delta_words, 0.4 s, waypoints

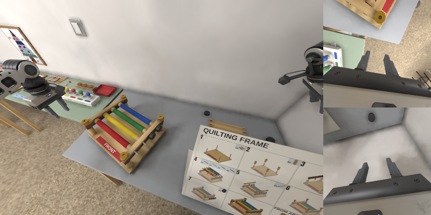R 579 286 302, 54 82 -19, 32 1 95, 52. L -464 385 355, 0 100 0, -31 0 -95, 40. Base. Head 0 45. Camera 561, 0 71 71, 100 0 0

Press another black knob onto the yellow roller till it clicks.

R right 4 down 163 away 3 tipaway 0 L right 0 B500500500
